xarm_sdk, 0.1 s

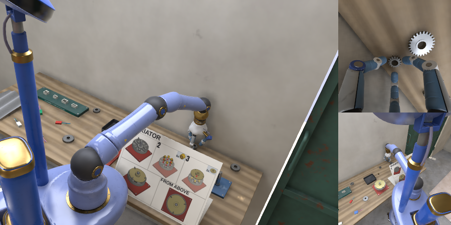R 699 109 30, 5 2 -100, -83 56 -3, 41, tips 0 -29 146, 24 14 145, -24 14 145. Base. Camera -267 -745 1130, 54 61 -59, 80 -59 12
arm.set_servo_cartesian([698.9, 108.7, 29.7, -178.3, 2.3, -124.0])
arm.set_gripper_position(242)
arm.move_thumb(0.0, -28.9, 145.5)
arm.move_index(24.3, 13.8, 145.0)
arm.move_middle(-24.3, 13.8, 145.1)
base.move(0.0, 0.0, 0.0)

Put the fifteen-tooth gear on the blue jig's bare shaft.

arm.set_servo_cartesian([699.1, 108.7, 22.4, -178.2, 2.3, -124.0])
arm.set_gripper_position(283)
arm.move_thumb(0.0, -31.8, 146.2)
arm.move_index(27.8, 15.7, 146.7)
arm.move_middle(-27.7, 15.7, 146.7)
base.move(0.0, 0.1, 0.0)
